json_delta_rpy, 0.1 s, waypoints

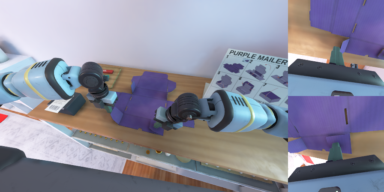R 420 -24 21, 5 42 -91, -9 -90 -42, 0. L 446 216 68, -1 -2 -100, -10 -99 2, 0. Base. Head 8 48. Camera 203 11 472, 66 9 -74, 13 -99 0

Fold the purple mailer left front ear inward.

{"right": {"position": {"x": -0.1, "y": 2.1, "z": -3.9}, "rotation": {"roll": -0.3, "pitch": 0.5, "yaw": 0.2}}, "left": {"position": {"x": -3.6, "y": -38.0, "z": 4.8}, "rotation": {"roll": -8.7, "pitch": 0.9, "yaw": -0.1}}, "base": {"forward": -0.5, "left": 0.3, "turn_left": 0.0}}
